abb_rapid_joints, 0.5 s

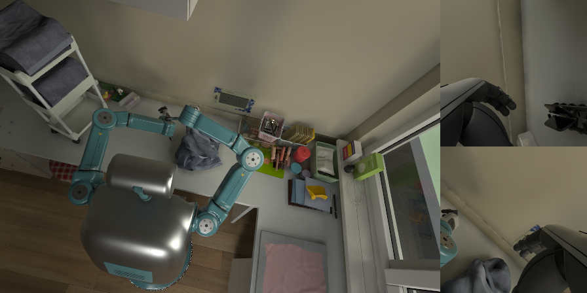R joints 138 25 -80 101 86 -98 75, 535 -70 1071, 0 0 -100, 100 0 0, 96, tips 15 -12 123, 21 106 124, 4 106 125. L joints 122 13 -116 92 48 -92 55, 656 157 850, 16 75 -64, -98 21 0, 78, tips 15 0 125, 21 -93 125, 4 -94 125. Torso joints 133. Camera -25 -189 1928, 48 -4 -88, 19 -97 15
T_ROB_R: MoveAbsJ [138.3,25.2,-80.3,100.7,85.6,-97.9,74.7], vmax, fine, tool0;
T_ROB_R: g_MoveTo 96.0;
T_ROB_R: Set_thumb [15.0,-12.0,123.1];
T_ROB_R: Set_index [21.2,105.6,124.3];
T_ROB_R: Set_middle [4.0,106.3,125.3];
T_ROB_L: MoveAbsJ [121.5,13.2,-115.7,92.3,48.2,-91.8,54.6], vmax, fine, tool0;
T_ROB_L: g_MoveTo 77.8;
T_ROB_L: Set_thumb [15.2,-0.4,124.7];
T_ROB_L: Set_index [21.1,-92.9,124.8];
T_ROB_L: Set_middle [4.2,-93.5,125.3];
Set_torso [132.7];

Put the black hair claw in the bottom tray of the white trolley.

T_ROB_R: MoveAbsJ [138.2,25.2,-80.4,100.7,85.5,-97.8,74.7], vmax, fine, tool0;
T_ROB_L: MoveAbsJ [124.5,22.2,-117.3,110.4,39.0,-82.1,50.6], vmax, fine, tool0;
T_ROB_L: g_MoveTo 77.9;
T_ROB_L: Set_thumb [15.3,0.0,124.6];
T_ROB_L: Set_middle [4.2,-93.6,125.3];
